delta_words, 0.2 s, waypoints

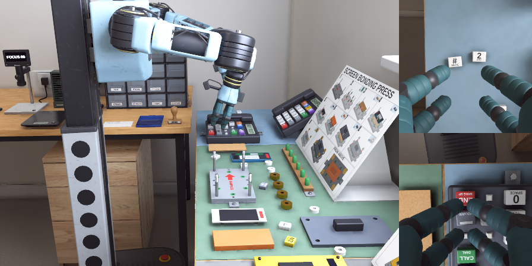R 58 430 1349, -31 95 0, 0 0 100, 3, tips 19 -10 131, 19 9 131, -19 10 131, -19 -9 132. L 133 389 1674, 31 95 0, 0 0 -100, 30, tips 19 23 131, 19 -23 131, -19 -24 131, -19 23 131. Base. Camera 501, -1 33 95, 100 2 0

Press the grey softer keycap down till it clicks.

R left 15 down 10 tipaway 0 close 1t500500499i500500500m500500500r500500500 L right 1 down 1 tipaway 0 open 1t500499500i500500500m500500500r500500500 B500500500
